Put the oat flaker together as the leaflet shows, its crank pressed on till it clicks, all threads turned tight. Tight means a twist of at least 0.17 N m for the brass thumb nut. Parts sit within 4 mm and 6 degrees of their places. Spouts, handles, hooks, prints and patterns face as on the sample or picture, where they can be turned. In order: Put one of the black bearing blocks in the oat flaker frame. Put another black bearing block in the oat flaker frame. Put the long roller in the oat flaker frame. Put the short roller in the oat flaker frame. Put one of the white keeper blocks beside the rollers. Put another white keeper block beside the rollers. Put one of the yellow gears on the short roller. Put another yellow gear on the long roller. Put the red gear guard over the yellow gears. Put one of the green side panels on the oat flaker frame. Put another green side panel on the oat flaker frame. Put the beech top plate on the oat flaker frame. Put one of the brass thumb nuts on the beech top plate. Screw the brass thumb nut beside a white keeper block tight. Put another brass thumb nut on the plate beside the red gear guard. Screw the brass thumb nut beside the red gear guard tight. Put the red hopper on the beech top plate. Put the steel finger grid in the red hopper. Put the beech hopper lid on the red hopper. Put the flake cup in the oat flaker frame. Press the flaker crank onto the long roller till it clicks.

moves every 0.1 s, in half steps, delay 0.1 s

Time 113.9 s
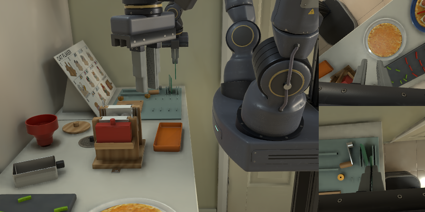C521 R512580595501596527600500498002e564469555 L493547390500600500433500426019e569469394

R476472393
R473476395
R470478394
R469480394 L502500501
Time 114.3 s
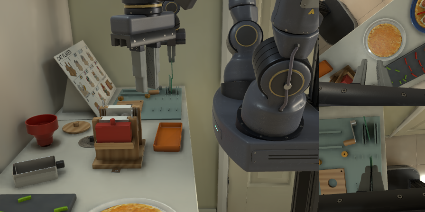C521 R507575573501596527600500498002e566468554 L493547390500600500434500425019e569468395

R467482397
R465482395
R465484395
R463486396
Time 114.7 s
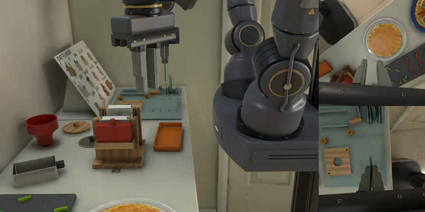C521 R500571551501596527600500498002e559468552 L493547390500600500434500425019e569469395

R461486396
R459486397
R459486397498502500500
R459488399
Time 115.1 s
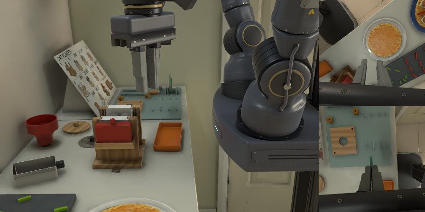C521 R491568529501596527600499498002e545469546 L493547390500600500434500425019e569469395

R458490401
R455490400
R456490402
R454490402
